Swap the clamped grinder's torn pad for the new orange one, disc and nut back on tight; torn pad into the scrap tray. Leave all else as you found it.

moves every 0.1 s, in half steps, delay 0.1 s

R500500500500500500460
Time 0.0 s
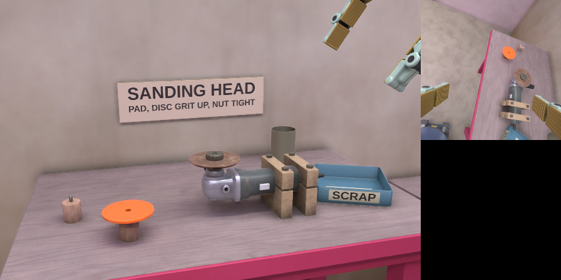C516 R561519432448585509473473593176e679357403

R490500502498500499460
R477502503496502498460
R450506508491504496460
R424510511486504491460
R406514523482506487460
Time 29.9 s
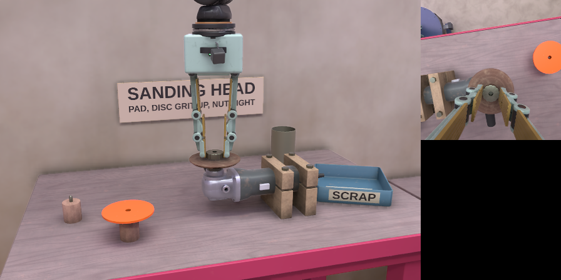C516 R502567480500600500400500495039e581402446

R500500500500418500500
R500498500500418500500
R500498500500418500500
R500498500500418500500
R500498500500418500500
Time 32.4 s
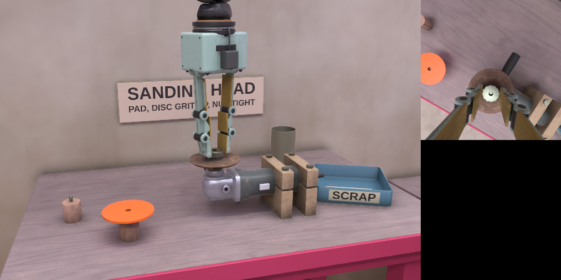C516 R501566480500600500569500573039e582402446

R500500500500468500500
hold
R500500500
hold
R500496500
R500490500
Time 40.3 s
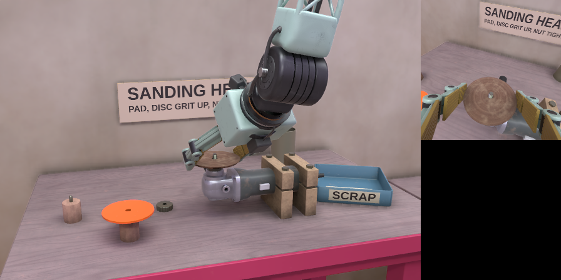C516 R502574479465561571590500545113e567409415

R501472498
R498464499
R487464499500498500500
R470472499500496500500
R444488496500494500500
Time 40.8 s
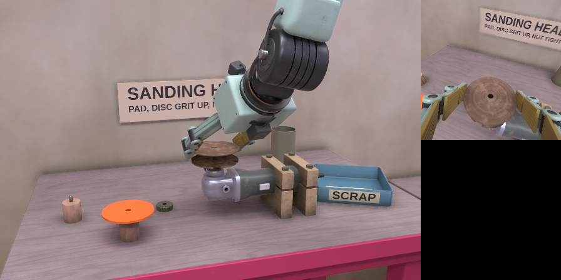C516 R500566479464561570589500546113e572403415

R421504494500492500500
R404520493500490500500
R400526493499488502500
R400530493499486502500
R400530493501484503500
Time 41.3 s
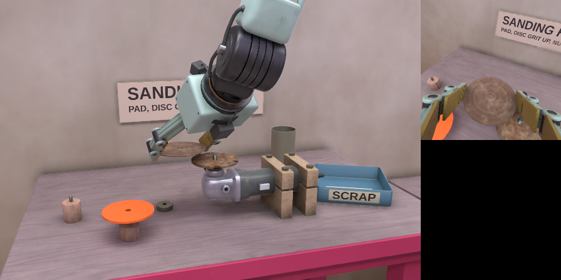C516 R477569477460562567586499552113e563412415

R400532493500484504500
R400534493500484504500
R400532493500484504500
R400532492498484504500
R400532493498484504500
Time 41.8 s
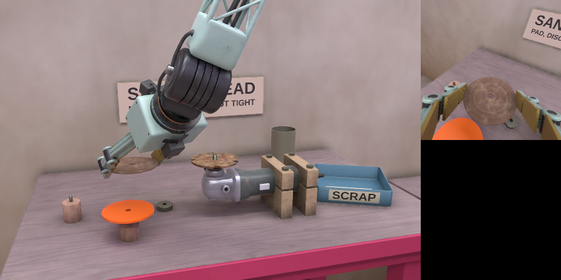C516 R451578475453562563579499561113e552427416

R400532493501484503500
R401534494501486503500
R410534494500486504500
R431532497500488504500
R455530497498490504500
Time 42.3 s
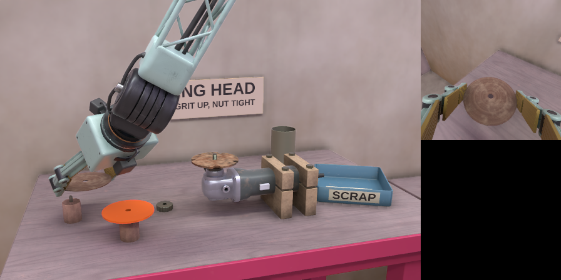C516 R426587474447562558573499569113e543442417

R477524498
R493516501
R500508500
hold
hold
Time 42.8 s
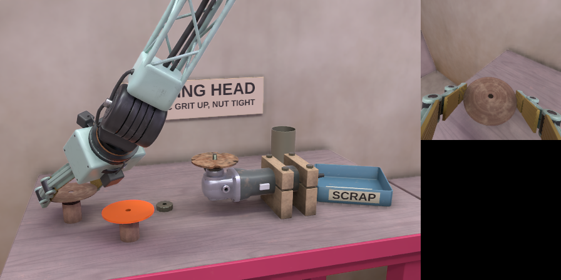C516 R422591474444562556571500571113e541446418

hold
R500502500
R499506497
R499510497
R501514498
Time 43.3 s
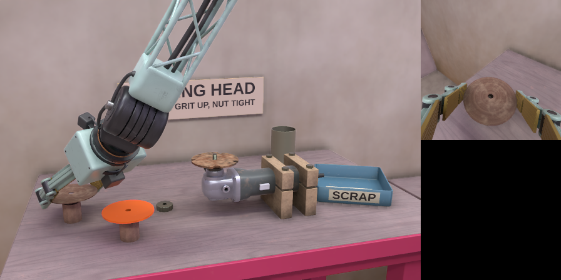C516 R421592473444562555570500571113e541446418

R500518500
R500518500
R500514500
R500510500
hold
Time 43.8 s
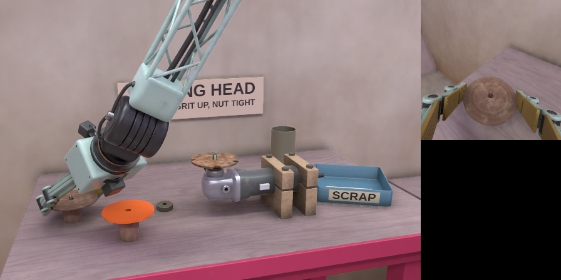C516 R421596473444562555570500571113e539449418

hold
hold
hold
R500500500500500500516
hold
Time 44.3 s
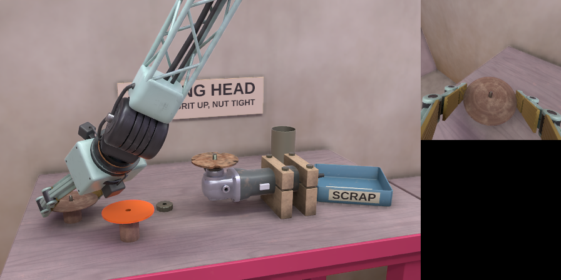C516 R421596473444562555570500571113e539450418

hold
hold
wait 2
R503490499
R506476496
R516456494
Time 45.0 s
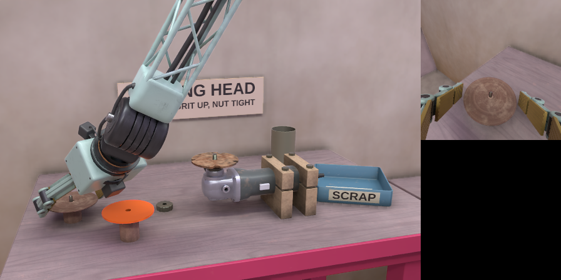C516 R422595473444562555570500571129e540447418

R529444494500500500493
R552440497498502499500
R574444501499504497500
R590450506497506497500
R596452507497506497500
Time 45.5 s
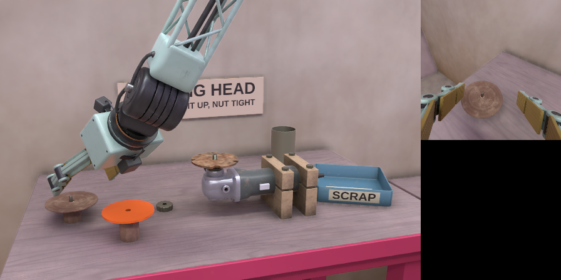C516 R435581472444562555571501571122e550429418

R600452508498508495500
R600454507498508495500
R602458507496508494500
R604464508496508494500
R604472508498508495500
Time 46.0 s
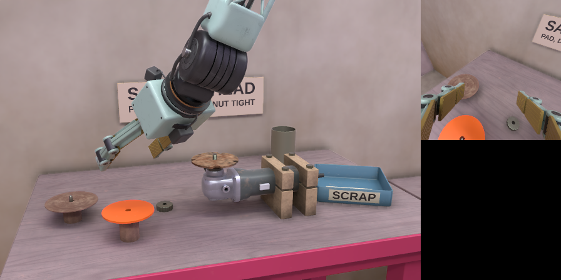C516 R461568474447564556574502568122e566410418

R609480508498508495500
R610486511499508493500
R609486508499508493500
R604490508498508495500
R599496510498508495500
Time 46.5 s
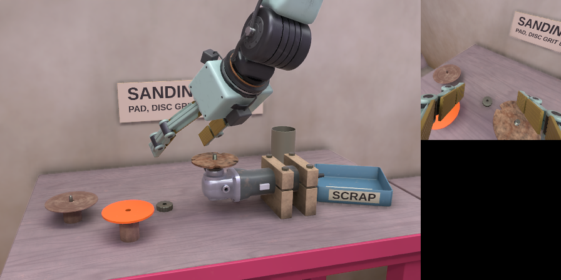C516 R490563475451566557576501564122e579398420

R573514514498506495500
R542532515
R513544515500504496500
R499544511
R495534506
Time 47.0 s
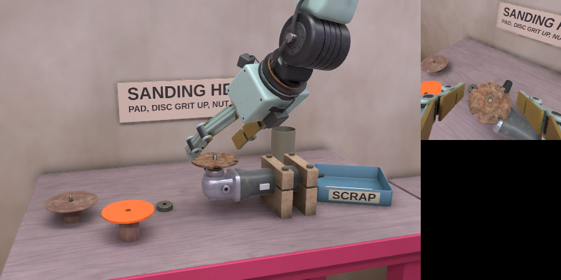C516 R503569478454568557578500562122e576400423

R497520505
R499506502
R500502500
hold
hold
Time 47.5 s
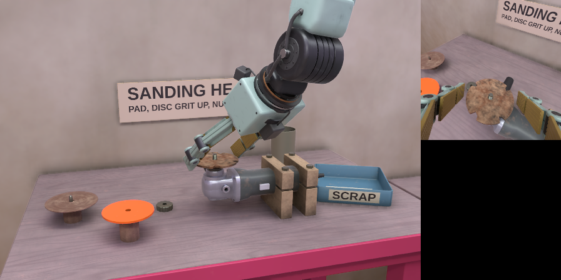C516 R502573479455568558579500562122e574402424

R500500500500500500480
hold
hold
hold
hold
hold
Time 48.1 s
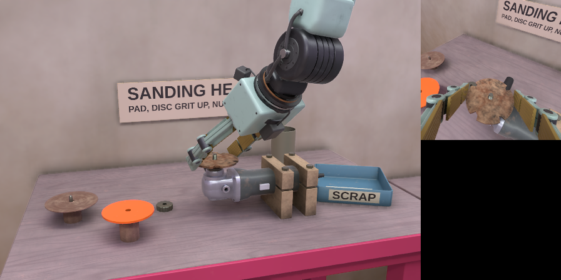C516 R502573479455568558579500562105e574402424

hold
R500500500500500500495
hold
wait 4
R500492500
R500482500
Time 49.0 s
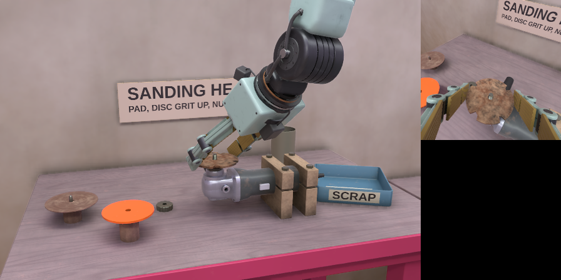C516 R502572479455568558579500562104e575402424

R502468501
R502456501
R502448501
R504446502498502499500
R521460507496506498500
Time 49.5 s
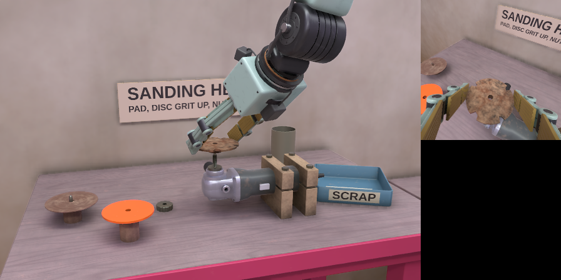C516 R503561479455569557579500561104e584394422

R541476517494510499500
R566494528490514498500
R584508537486518496500
R594516539484520492500
R596518540484522492500
